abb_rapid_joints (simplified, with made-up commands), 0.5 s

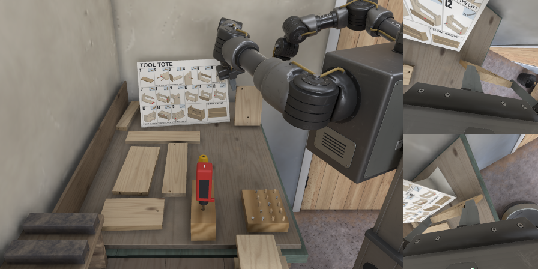R joints 107 9 -115 83 -60 -1 25, 656 -81 212, 37 7 -93, -58 -76 -29, 0. L joints 95 2 -101 39 -67 20 -61, 719 51 212, 17 -33 -93, -26 -92 28, 0. Torso joints 765. Base. Camera -398 754 741, 77 -38 -51, -44 -90 1
T_ROB_R: MoveAbsJ [106.6,9.2,-115.4,83.4,-59.7,-1.2,24.8], v10, fine, tool0;
T_ROB_R: g_MoveTo 0.0;
T_ROB_L: MoveAbsJ [95.4,1.6,-100.7,39.2,-66.6,20.2,-60.7], v10, fine, tool0;
T_ROB_L: g_MoveTo 0.0;
Set_torso [765.2];
Set_base [0.0,0.0,0.0];

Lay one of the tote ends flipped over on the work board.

T_ROB_R: MoveAbsJ [109.7,9.5,-113.5,83.3,-61.9,1.5,24.7], v80, fine, tool0;
T_ROB_R: g_MoveTo 1.2;
T_ROB_L: MoveAbsJ [98.8,0.6,-101.2,37.4,-69.1,23.4,-61.1], v80, fine, tool0;
